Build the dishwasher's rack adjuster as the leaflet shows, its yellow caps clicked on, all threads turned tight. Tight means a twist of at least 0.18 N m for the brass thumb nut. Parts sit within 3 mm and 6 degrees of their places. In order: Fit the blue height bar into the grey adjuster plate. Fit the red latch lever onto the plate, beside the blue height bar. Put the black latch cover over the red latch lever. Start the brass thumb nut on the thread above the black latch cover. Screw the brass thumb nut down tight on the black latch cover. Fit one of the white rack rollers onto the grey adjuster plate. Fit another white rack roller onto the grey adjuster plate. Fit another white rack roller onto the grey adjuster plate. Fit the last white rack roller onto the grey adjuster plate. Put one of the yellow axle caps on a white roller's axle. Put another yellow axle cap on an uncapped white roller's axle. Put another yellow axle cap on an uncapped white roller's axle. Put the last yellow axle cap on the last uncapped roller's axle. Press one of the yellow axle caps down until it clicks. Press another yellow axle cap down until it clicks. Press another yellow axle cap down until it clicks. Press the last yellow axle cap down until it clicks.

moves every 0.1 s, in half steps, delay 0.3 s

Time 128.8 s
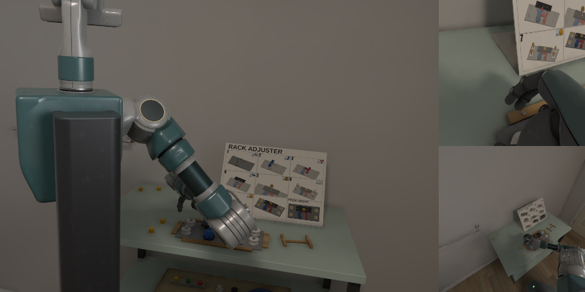C513 R479634574473588539580498560051t515514624i524580625m506581625r490540565l478540557e514601469

R412496606503490503500l500499501e438520610
R412498606498490499500e430510616
R412500608492490491500e421498623
R412500608486490485500e408486630
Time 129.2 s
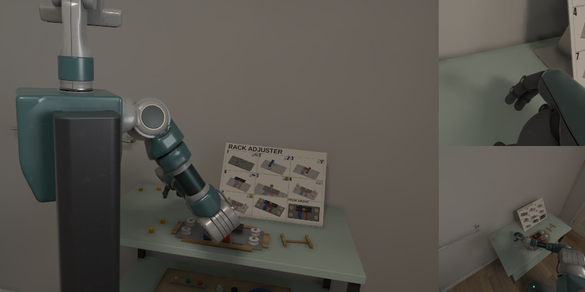C513 R462632597463581545575498566051t515514624i524580625m506580625r490540566l478540559e505608489

R412500608480492479500l501500500e393472633
R412502606477492475500e382456627
R417508599477492475500
R427514587480492477500
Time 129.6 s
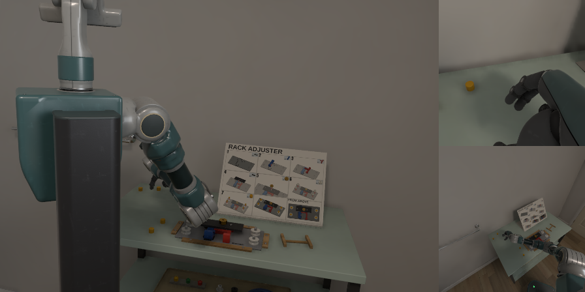C513 R444633619464585538571498571051t515514624i524580625m506580625r490540566l478539559e489608515

R445522564487494483500
R463528541493496489500
R482524515497498495500
hold
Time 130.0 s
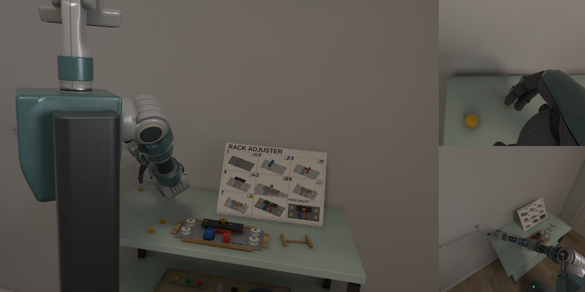C513 R428636640476595521566500575051t515514624i524580625m506580625r490540566l479539559e464598539

hold
hold
hold
hold
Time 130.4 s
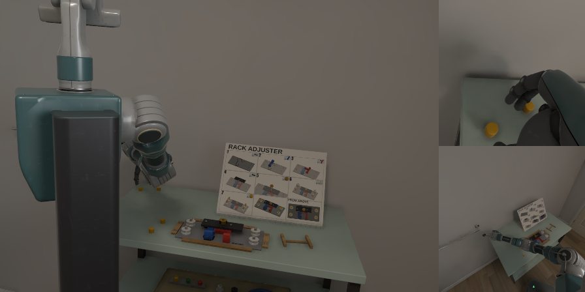C513 R423640646480597517565500576051t515514624i524580625m506580625r490540566l479539559e455593544

hold
R497498495
hold
hold
hold
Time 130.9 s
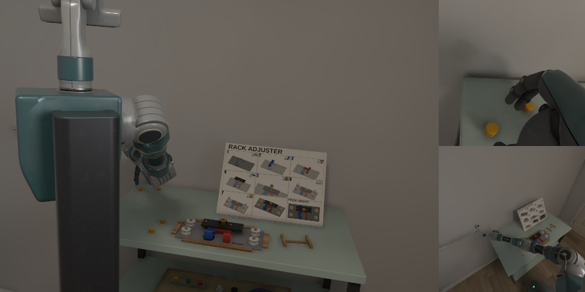C513 R423640646480597517565500576051t515514624i524580625m506580625r490540566l479539559e455593544

R496514499t500505500i499495500m500495500
R491528501
R487536502t500505500i500495500m500495500
R486532504t500504500i500496500m500495500
R491526501t500504500i500496500m500495500
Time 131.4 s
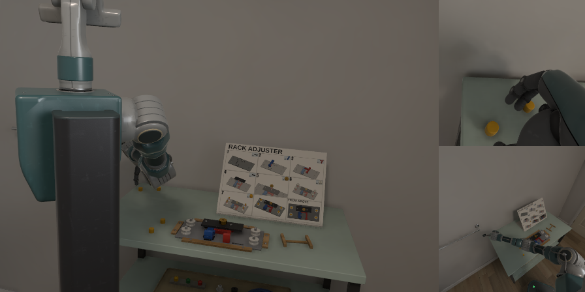C513 R423641646480597517565500576049t515515624i524579625m506579625r490540566l479539559e455593544

R496518501t500504500i500496500m500495500
Rt500504500i500496500m500495500
Rt500504500i500496500m500496500
Rt500504500i500496500m500496500
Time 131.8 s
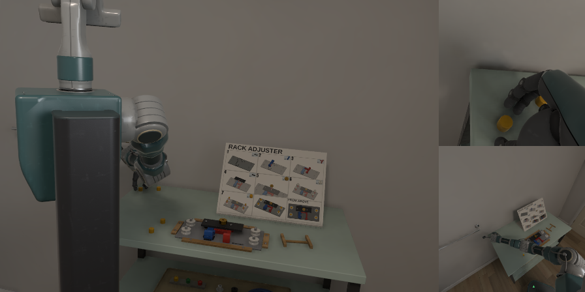C513 R420649647480597517565500576037t515521624i524573625m506572625r490540566l479539559e450591544

Rt500504500i500496500m500496500
Rt500504500i500496500m500496500
Rt500505500i500496500m500496500
Rt500505500i500496500m500496500
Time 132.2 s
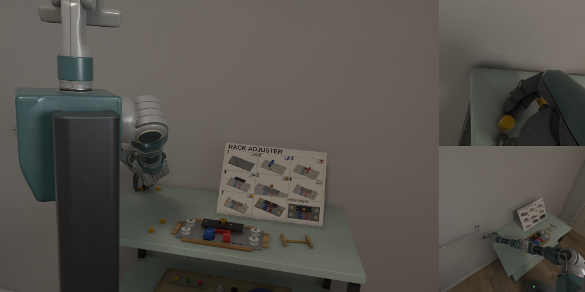C513 R420649647481597517565499576027t515525624i524568625m506567625r490540566l479539559e449591545

Rt500504500i500496500m500496500
Rt500504500i500496500m500496500
Rt499500500i500496500m500496500
Rt500502499i499500500m500501500
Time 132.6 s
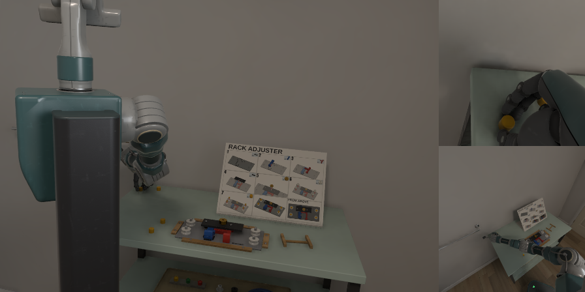C513 R420649647481597517565499576017t515531624i524563625m506563625r490540566l479539559e449591545

Rt501507498i499499499m500499499r500500499l500500499
Rr500500497l500500497
hold
R499500496t500505499i500497499m500498500r500500497
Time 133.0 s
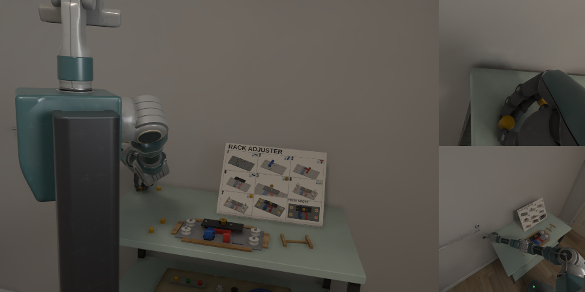C513 R420649647481597517565499576014t515531625i524560625m506560625r490540566l479539559e449591545

Rr500500497l500501498
hold
hold
Rr500501498l500501498
